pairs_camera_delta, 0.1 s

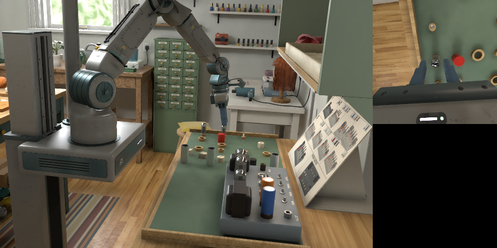R 154 -12 1569, 14 96 25, -15 27 -95, 36. Base. Camera 496, 4 -96 -28

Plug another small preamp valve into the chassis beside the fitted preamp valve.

position x=-2 y=+23 z=+5 | base forward=+0 left=+0 turn_left=+0.0
